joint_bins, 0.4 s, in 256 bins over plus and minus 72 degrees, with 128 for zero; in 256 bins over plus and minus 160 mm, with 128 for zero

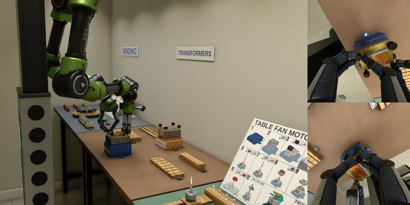R joints -32 -22 112 24 -57 145, 304 -30 949, -5 1 -100, -49 -87 1, 12, tips 0 -16 145, 12 13 147, -12 14 147. L joints -58 -32 117 -21 -52 -140, 225 33 948, -4 -4 -100, 89 -46 -2, 11, tips 0 16 145, 12 -12 146, -12 -13 147. Torso joints 833. Base. Camera -216 -1375 1340, 43 88 -17, 90 -44 2

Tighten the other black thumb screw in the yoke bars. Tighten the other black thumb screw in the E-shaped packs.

133 141 117 146 75 58 28 128 129 128 128 130 128 128 129 128 115 140 121 109 70 206 31 128 129 128 128 128 128 128 128 128 128 128 128 128
